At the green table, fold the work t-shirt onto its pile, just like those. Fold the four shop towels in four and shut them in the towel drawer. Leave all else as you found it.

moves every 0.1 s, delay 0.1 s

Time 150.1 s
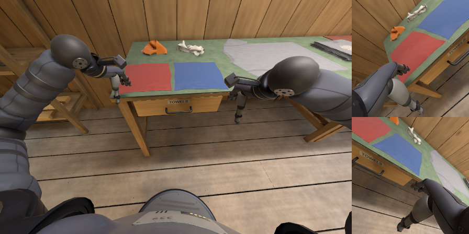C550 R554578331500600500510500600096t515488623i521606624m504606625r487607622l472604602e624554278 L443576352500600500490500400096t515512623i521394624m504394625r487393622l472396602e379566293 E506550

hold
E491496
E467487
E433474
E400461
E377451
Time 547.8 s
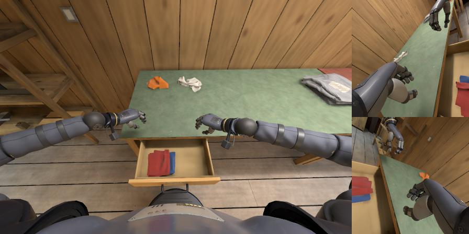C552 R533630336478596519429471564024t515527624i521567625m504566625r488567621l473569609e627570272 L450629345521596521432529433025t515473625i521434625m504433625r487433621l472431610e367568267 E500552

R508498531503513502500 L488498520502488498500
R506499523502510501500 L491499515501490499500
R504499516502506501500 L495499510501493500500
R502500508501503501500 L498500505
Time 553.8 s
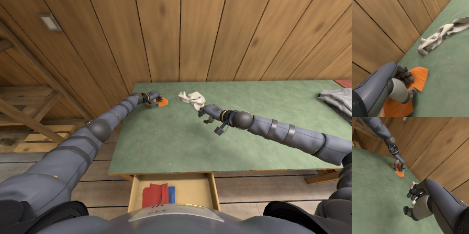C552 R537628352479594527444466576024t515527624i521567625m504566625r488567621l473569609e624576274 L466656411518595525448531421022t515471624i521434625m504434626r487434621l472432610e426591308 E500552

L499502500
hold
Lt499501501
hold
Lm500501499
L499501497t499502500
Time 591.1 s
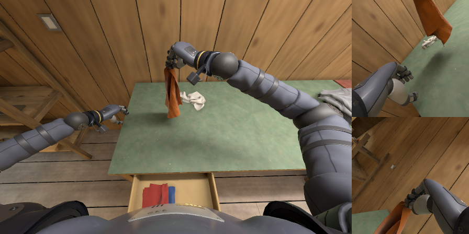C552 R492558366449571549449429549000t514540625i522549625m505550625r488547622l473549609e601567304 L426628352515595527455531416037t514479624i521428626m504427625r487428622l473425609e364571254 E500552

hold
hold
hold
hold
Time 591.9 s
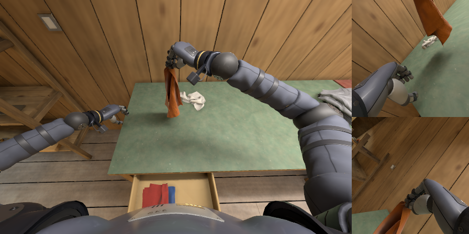C552 R492558366449571549449429549000t514540625i522549625m505550625r488547622l473549609e601567304 L426628352515595527455531416037t514479624i521428626m504427625r487428622l473425609e364571254 E500552

hold
hold
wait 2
R501500499500503500500 L503500497499498498500t501504501i500496500m500497500r500495500l500496500
R502499499500506500500 L506500494497496496500
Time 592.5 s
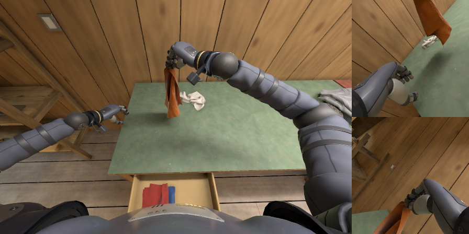C552 R492558366449571549449429549000t514540625i522549625m505550625r488547622l473549609e601567304 L426628352515595527455531416037t514479624i521428626m504427625r487428622l473425609e364571254 E500552

R504499498500508500500 L510500490495494494500t500503500
R505499498500511500500 L512500488495493493500
R505499498500512500500 L514500488495492492500
R504498498500512500500 L515500488494491492500
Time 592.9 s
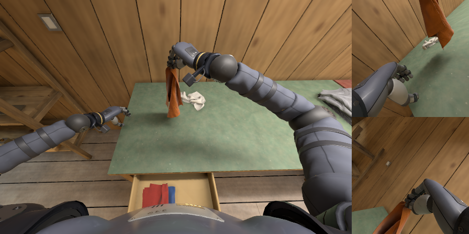C552 R494558366455571554454429554000t514540625i522549625m505549625r488547622l473549609e599570305 L430628348521595523464529411044t515482624i521424626m503424625r487423622l473422609e364573253 E500552

R505498498500512500500 L516500488494491491500
R506498498500513501500 L517500488495491491500
R506499498500513500500 L518500489495491491500
R505499499500513500500 L518500489496491491500
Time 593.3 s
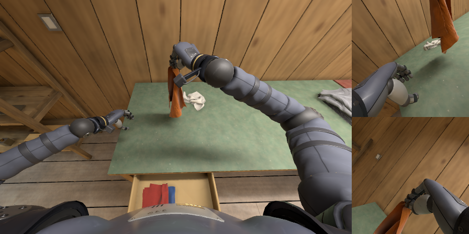C552 R497557366466571562467429563000t515541625i522550625m505549625r488547622l473549609e594573307 L438628343531593518482525405044t515483624i521424626m503424625r487423622l473422609e366578250 E500552

R505498499500513500500 L519500490496490491500e505515496
R505499499500513500500 L519501490496490491500
R506499499500513499500e488497507 L520501490497490490500
R506499498500512499500e488496507 L520501490497490490500
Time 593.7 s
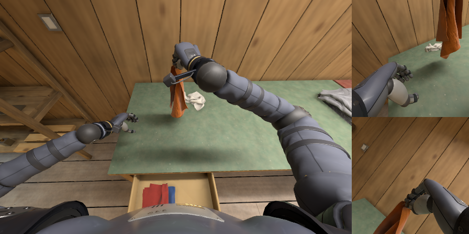C552 R500557365477571567478429567000t515541625i522550626m505549625r488547622l473549609e590574309 L445628339540590518497521402044t515483624i521424626m503424625r487423622l473422609e368583249 E500552

R506498498500513500500e486496508 L521500490498490491500
R506498499500513500500 L522500491498490491500
R506498499500513500500 L523500491498490490500
R506499499500513500500 L523500491499489490500
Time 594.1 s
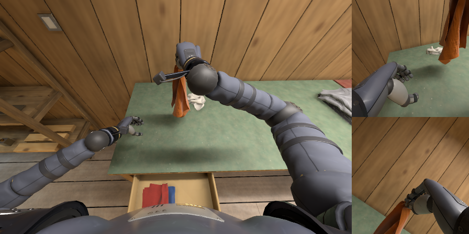C552 R503556365490571570491429570000t515541625i522550626m505549624r488547622l473549609e584572312 L454628335549584522514517402044t515483624i521424626m503424625r487423622l473422609e374594246 E500552

R507499499500514499500 L525499491499489491500
R507498499500514499500 L526498492499489491500
R507498500500514500500 L527497492500489490500
R507499500500513500500 L528497492500489490500
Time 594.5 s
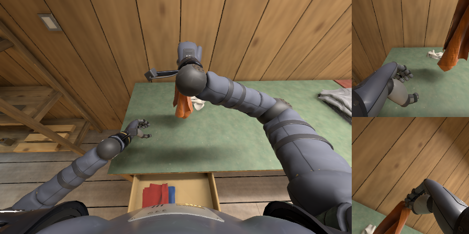C552 R506555365504571571504429570000t515541624i522550626m505549624r488547622l473549609e577571315 L465627332557577529532512406044t515483624i521424626m503424625r487423622l473422609e385609242 E500552

R508499500500513500500 L529497492500489491500e542529488
R506498499500513500500e482500503 L529497493501488491500e545526487
R504497499501512500500e463537494 L528496494501489491500
R507499500500512500500e457552487 L526497494501490492500
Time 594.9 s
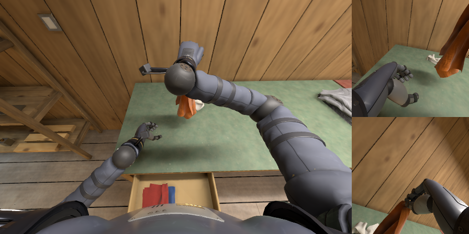C552 R509555364519570568519429568000t515542624i522551626m505549624r488547622l473549609e566576316 L478625328561567541551506414044t515483624i521424626m503424625r487423622l473422609e408624235 E500552

R509502501499512499500e464539487 L525498495501490493500
R508499500500512499500e472522490 L525498495502491493500
R507500499500510500500e476516492 L523497495502492494500
R505500499500507500500e483511494 L517498496501494496500e523504495
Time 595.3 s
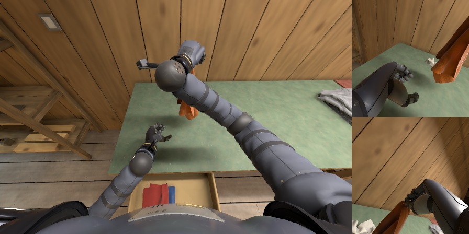C552 R513554364529571564529429565000t516542624i522551626m505549624r488547622l473549609e555587312 L488624327562561550561502421044t515483624i521424626m503424625r487423622l473422609e421629230 E500552

R502500500500504499500e490506496 L510499498501496497500e511502501
R500499501501502499500 L504499500
Rm500492496
hold
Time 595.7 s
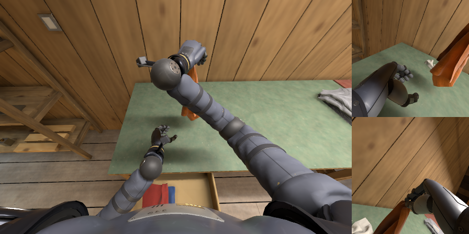C552 R514554364534571562533429562000t516542624i522551626m505549624r488547622l473549609e550590310 L492623326561557555567500425044t515483624i521424626m503424625r487423622l473422609e428630229 E500552

hold
hold
hold
hold
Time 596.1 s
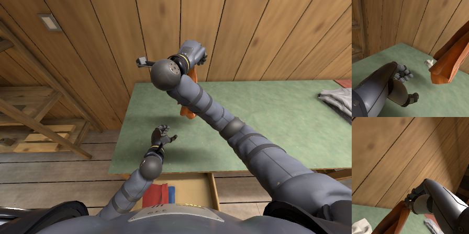C552 R514554364534570562533429562000t515542624i522551626m503548624r488547622l473549609e550590310 L493623326561557555566500425044t515483624i521424626m503424625r487423622l473422609e428630229 E500552

hold
hold
hold
hold
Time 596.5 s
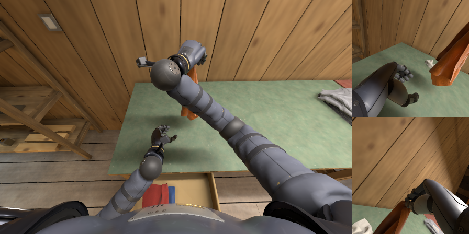C552 R514554364534570562533429562000t515542624i522551626m503548624r488547622l473549609e550590310 L493623326561557555566500425044t515483624i521424626m503424625r487423622l473422609e428630229 E500552

hold
hold
hold
hold
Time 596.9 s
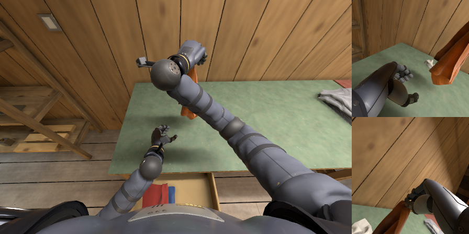C552 R514554364534570562533429562000t515542624i522551626m503548624r488547622l473549609e550590310 L493623326561557555566500425044t515483624i521424626m503424625r487423622l473422609e428630229 E500552

hold
hold
hold
hold
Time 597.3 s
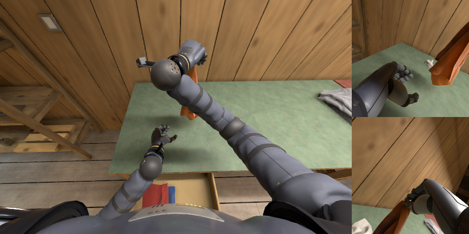C552 R514554364534570562533429562000t515542624i522551626m503548624r488547622l473549609e550590310 L493623326561557555566500425044t515483624i521424626m503424625r487423622l473422609e428630229 E500552

hold
hold
hold
hold
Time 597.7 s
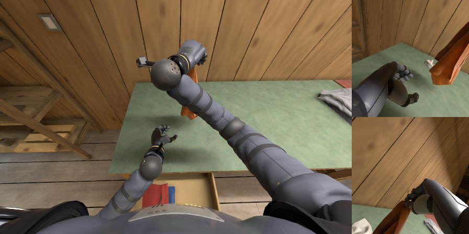C552 R514554364534570562533429562000t515542624i522551626m503548624r488547622l473549609e550590310 L493623326561557555566500425044t515483624i521424626m503424625r487423622l473422609e428630229 E500552

hold
hold
hold
hold
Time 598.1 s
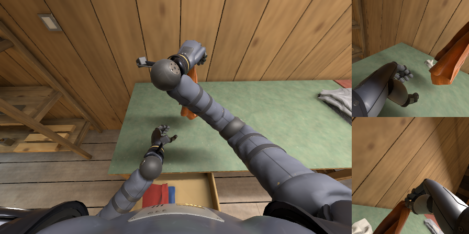C552 R514554364534570562533429562000t515542624i522551626m503548624r488547622l473549609e550590310 L493623326561557555566500425044t515483624i521424626m503424625r487423622l473422609e428630229 E500552

hold
hold
hold
hold
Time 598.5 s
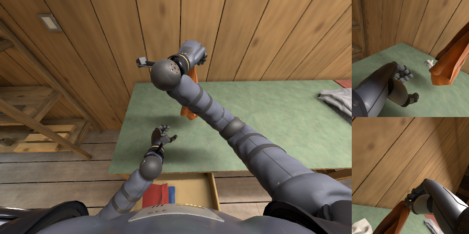C552 R514554364534570562533429562000t515542624i522551626m503548624r488547622l473549609e550590310 L493623326561557555566500425044t515483624i521424626m503424625r487423622l473422609e428630229 E500552

hold
hold
hold
hold
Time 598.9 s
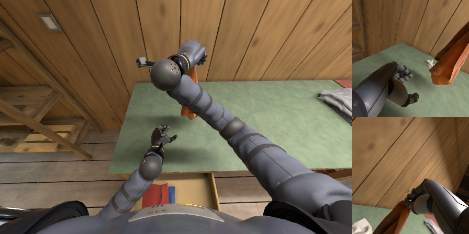C552 R514554364534570562533429562000t515542624i522551626m503548624r488547622l473549609e550590310 L493623326561557555566500425044t515483624i521424626m503424625r487423622l473422609e428630229 E500552

hold
hold
hold
hold
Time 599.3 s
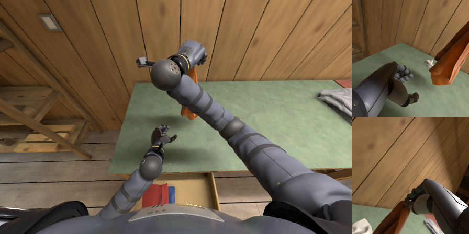C552 R514554364534570562533429562000t515542624i522551626m503548624r488547622l473549609e550590310 L493623326561557555566500425044t515483624i521424626m503424625r487423622l473422609e428630229 E500552

hold
hold
hold
hold
L505494501500499500500t500497500i500504500m501503500r500503500l500504500e501501510
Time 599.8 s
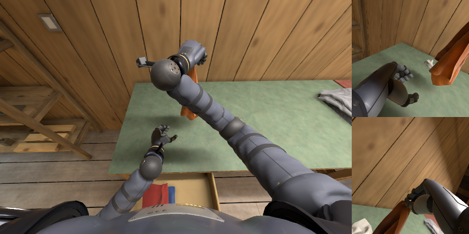C552 R514554364534570562533429562000t515542624i522551626m503548624r488547622l473549609e550590310 L493623326561557555566500425044t515483624i521424626m503424625r487423622l473422609e428630229 E500552

L510489502501498499500t501495500m501501500r500505500l500505500e502502520
L515484504501498498500t501484497i500509498m500504499e505503528
L519482506502497498500t500497500i500503500m500501500e508502534
L522481508503497497500t501489498i500508499m500505499e514501535
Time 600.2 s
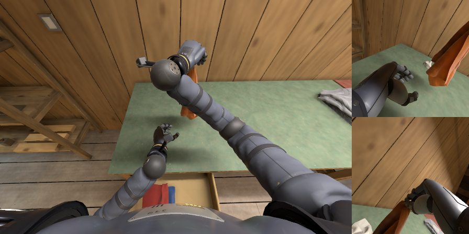C552 R514554364534570562533429562000t515542624i522551626m503548624r488547622l473549609e550590310 L496619327561556556568500427035t515477624i521428625m504426625r487427622l473426609e429631236 E500552

L523482510503497497500t500506502i500498501m500501501e522501526
L524485512503497497500t500505501m500501500e529501517
L524489514503496497500e530500513
L524495516503496497500i500498500e527499512
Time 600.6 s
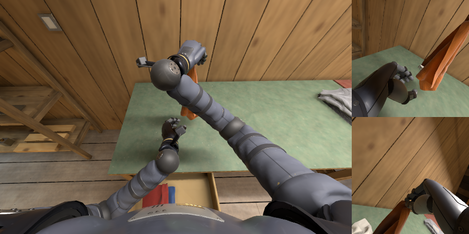C552 R514554364534570562533429562000t515542624i522551626m503548624r488547622l473549609e550590310 L506612332560551562571500430030t516475624i521431626m504429625r487428622l473426609e438631247 E500552

L523498518503497497500
L519502518503498497500
L515503517503498497500e509497516
L510504513502498498500e501497518
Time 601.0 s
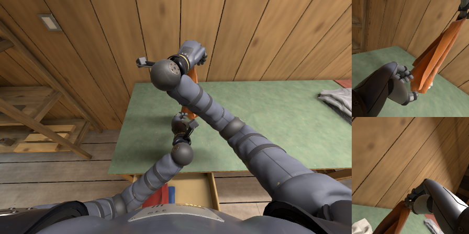C552 R514554364534570562533429562000t515542624i522551626m503548624r488547622l473549609e550590310 L516611340559544567575500434034t515478624i521429626m504429625r487428622l473426609e448630254 E500552

L506503509e499497515
R500500500 L503502504e499498508
L501501501501500500500
hold
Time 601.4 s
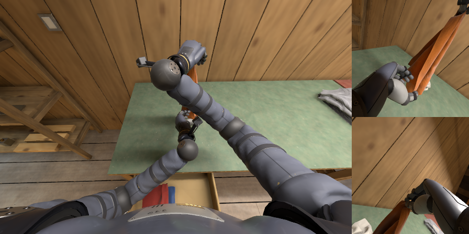C552 R514554364534570562533429562000t515542624i522551626m503548624r488547622l473549609e550590310 L519612343559543569576500435034t515478624i521429626m504429625r487428622l473426609e448629258 E500552

L500500500500500500500
hold
hold
L502501502
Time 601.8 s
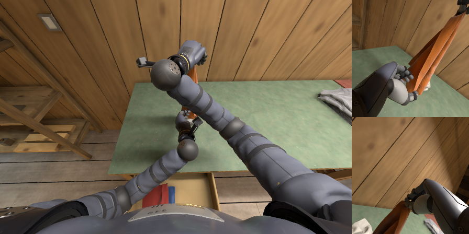C552 R514554364534570562533429562000t515542624i522551626m503548624r488547622l473549609e550590310 L519612343559542569576500435034t515478624i521429626m504429625r487428622l473426609e448629258 E500552

L504502505
L505504508e501497509
L506505510e500496514
L507506511e500496515
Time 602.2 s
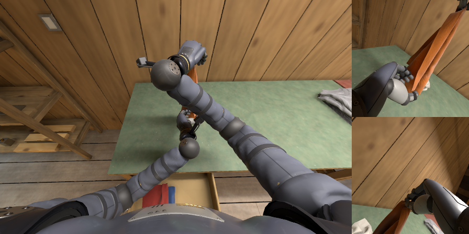C552 R514555364534570562533429562000t515542624i522551626m503548624r488547622l473549609e550590310 L521613347559543569576500435034t515478624i521429626m504429625r487428622l473426609e448628262 E500552

L507505511e500495515
L507504510e500495514
L505504508e499495513
L504503506e498496512
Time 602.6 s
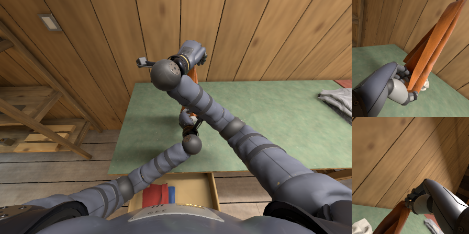C552 R514555364534570562533429562000t515542624i522551626m503548624r488547622l473549609e550590310 L523615351559542569576500435034t515478624i521429626m504429625r487428622l473426609e449626268 E500552

L503502504e497496510
Le498498507
L500500501
hold
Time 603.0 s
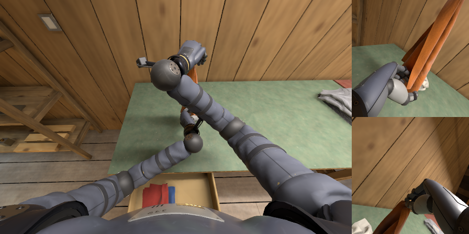C552 R514555364534570562533429562000t515542624i522551626m503548624r488547622l473549609e550590310 L524616352559543569576500435034t515478624i521429626m504429625r487428622l473426609e448625270 E500552

hold
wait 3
Lt500495500i500506500m500505500r500506500l500505500
hold
Lt500495500i500506500r500506500l500505500
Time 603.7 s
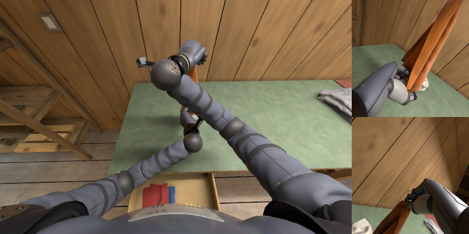C552 R514554364534570562533429562000t515542624i522551626m503548624r488547622l473549609e550590310 L524616352559543569576500435027t515474624i521433626m504432625r487432622l472430609e448625271 E500552

Lt500496500i500506500m500505500r500506500l500505500
Lt500496500i500506500r500506500l500505500
Lt500496500i500506500m500505500r500506500l500505500
Lt500496500i500506500m500505500r500506500l500505500
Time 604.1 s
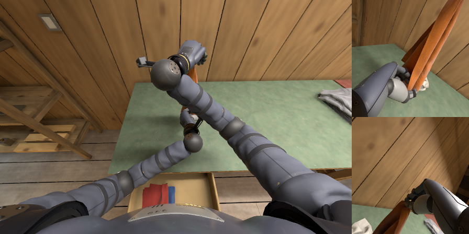C552 R514554364534570562533429562000t515542624i522551626m503548624r488547622l473549609e550590310 L524616352559543569576500435018t515470624i521439626m504437625r487438622l472435609e448625271 E500552

Lt500496500i500506500m500505500r500506500l500504500
Lt499496500i500506500m500505500r500506500l500505500
Lt499495500i500507499m500505500r500506500l500505500
Lt500495500i500507499m500505500r500506500l500505500
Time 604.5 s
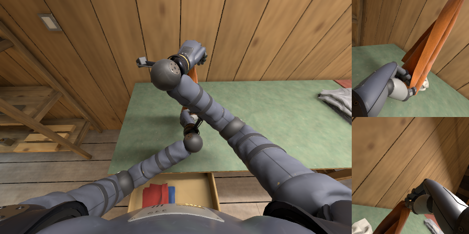C552 R514554364534570562533429562000t515542624i522551626m503548624r488547622l473549609e550590310 L524616352559543569576500435007t515466624i521446626m504443625r487445622l472441609e448625271 E500552

Lt500495500i500506499m500505500r500506499l500505500
Lt500495500m500505500r501505499l500505500
Lt500493500i500504499m500505500l500505500
Lt500492500m500505500l501505500
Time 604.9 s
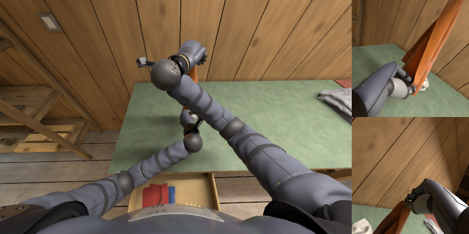C552 R514554364534570562533429562000t515542624i522551626m503548624r488547622l473549609e550590310 L524616352559543569576500435000t515463626i522449626m504449626r488452621l472448609e448625271 E500552

Lt501492499i499503499m500501500
Lt502480492i498511495m500505497
Lt504466486i497518492m501511495
Lt505459480i497522489m501513493
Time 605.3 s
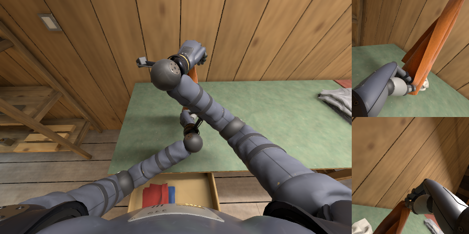C552 R514554364534570562533429562000t515542624i522551626m503548624r488547622l473549609e550590310 L524616352559543569576500435000t514460626i522449626m504450626r488453621l473451609e448625271 E500552

Lt505461481m501512494
hold
hold
hold
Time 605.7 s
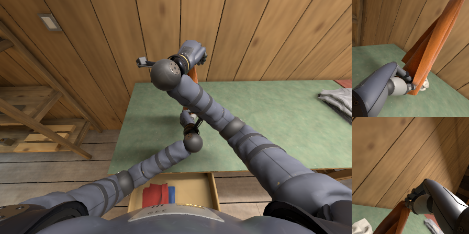C552 R514554364534570562533429562000t515542624i522551626m503548624r488547622l473549609e550590310 L524616352559543569576500435000t515458625i522449626m508450627r488453621l473451609e448625271 E500552

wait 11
R502502501500498501500 L495499494498501502500
R504504502500496501500 L489496487495502504500
R506506503500493500500 L482494481492504507500
R507508504500491500500 L478492478490505509500
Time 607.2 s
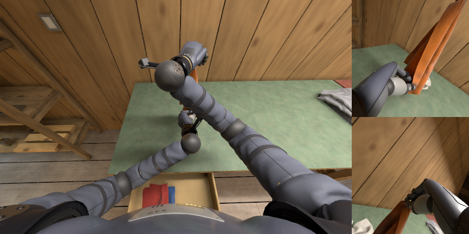C552 R515556365531571564531429563000t515542624i522551626m503548624r488547622l473549609e552591309 L521615348558548565575500433000t515458625i522449626m508450627r488453621l473451609e446626270 E500552

R508510504500491500500 L475491480490506510500e483498502
R508510504500491500500 L475490484490506510500e483496507
R507509504500491500500 L474489490491507511500
R507509504499491500500 L475489493491507512500
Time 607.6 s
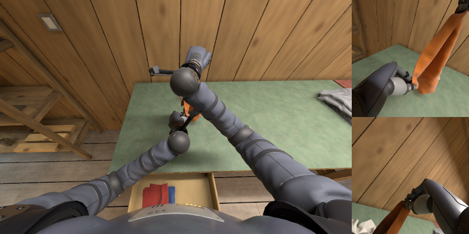C552 R518560367522571567522429567000t515542624i522551626m503548624r488547622l473549609e560596306 L510612340555565552569500427000t515458625i522449626m508450627r488453621l473451609e439625270 E500552

R507509503499492500500 L475488495493508512500
R507508503498493501500 L477488496495507512500
R504505502499495501500 L486492497497505508500
hold
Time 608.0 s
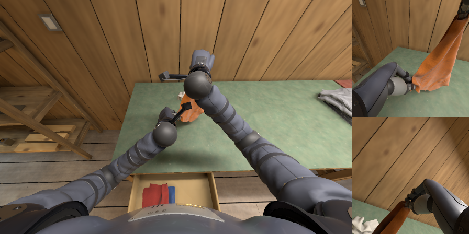C552 R521563368514572568515431571000t515542624i522551626m503549624r488547622l473549609e567600302 L500607338548578540560504420000t515458625i522449626m508450627r488453621l473451609e434623275 E500552

L500500500
hold
hold
hold
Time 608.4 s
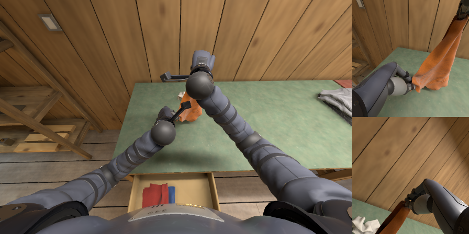C552 R521564368513572568514431571000t515542624i522551626m503549624r488547622l473549609e568601302 L500607338548579539559504420000t515458625i522449626m508450627r488453621l473451609e433622276 E500552

hold
hold
hold
hold
